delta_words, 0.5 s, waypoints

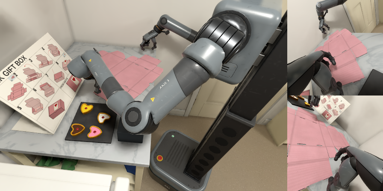R 68 582 1050, 0 100 0, -98 0 -18, 34, tips 18 12 114, 27 80 115, 6 44 75, -13 40 66. L -177 582 619, 1 100 1, -38 1 -92, 35, tips 17 -11 114, 27 -80 113, 6 -44 75, -13 -40 67. Base. Camera 646, 4 71 70, 100 -6 0

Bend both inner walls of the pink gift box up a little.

R right 8 down 42 tipnear 1 ccw 4 tipleft 6 close 5t500507496i499493495m500500500r500500501 L left 4 down 42 tipaway 5 cw 11 tipright 2 close 7t500494495i499505496m500500499r500500500 B500500500
